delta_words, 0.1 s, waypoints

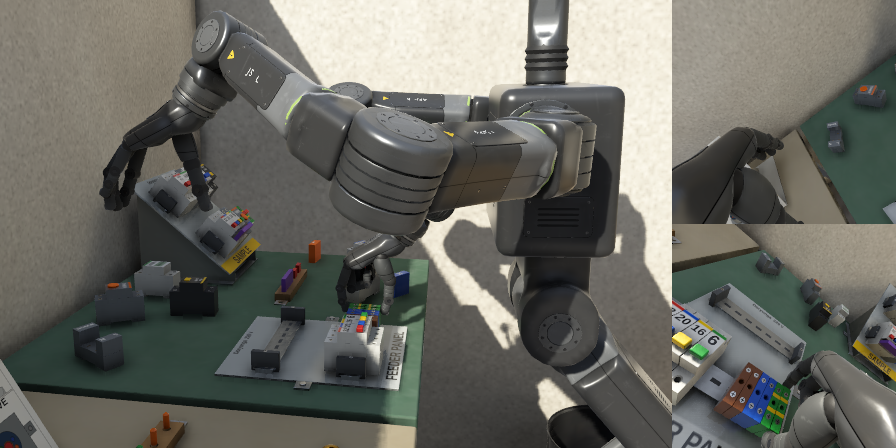R 53 406 1083, -1 100 -2, -99 -1 16, 36, tips 15 12 124, 15 79 125, 6 45 62, -10 43 56, -22 42 51. L -228 174 852, 0 100 0, 99 0 -16, 96, tips 15 12 123, 21 -106 124, 4 -106 125, -13 -107 122, -28 -104 102. Base. Camera 458, 0 23 97, 100 -1 0

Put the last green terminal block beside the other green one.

R up 6 cw 1 open 3t500497500i500503500m500499501r500499500l501499500 L right 0 tipaway 0 B500500500
